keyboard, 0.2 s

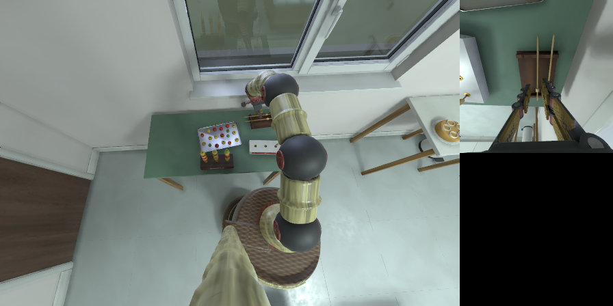R 211 975 665, 31 95 6, -18 -1 98, 24. Base. Camera 1083, 0 93 36, 100 0 0

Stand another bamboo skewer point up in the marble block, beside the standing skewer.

> a1 f12 w4 e2 l1
